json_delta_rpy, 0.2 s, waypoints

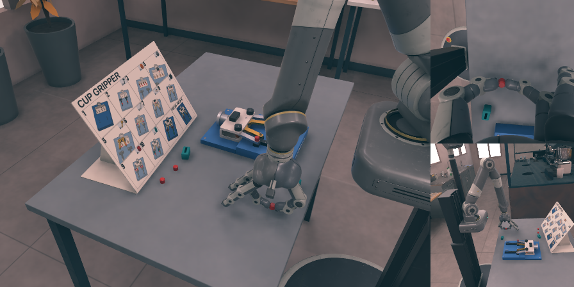R 323 163 31, 0 0 -100, 100 8 0, 12, tips 0 -20 158, 30 115 165, 0 15 160, -30 117 164. Base. Camera 183 821 750, 33 -72 -61, -91 -42 0

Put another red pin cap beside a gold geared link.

{"arm": {"position": {"x": 31.7, "y": -66.0, "z": 19.5}, "rotation": {"roll": -0.1, "pitch": 0.2, "yaw": 8.6}, "grip": 0.00, "thumb": {"thumb_x": 0.0, "thumb_y": 0.5, "thumb_z": 0.1}, "index": {"index_x": 0.0, "index_y": -2.9, "index_z": 1.9}, "middle": {"middle_x": 0.0, "middle_y": -2.5, "middle_z": -0.9}, "ring": {"ring_x": 0.0, "ring_y": -2.5, "ring_z": 1.3}}, "base": {"forward": 0.3, "left": 0.0, "turn_left": 0.0}}
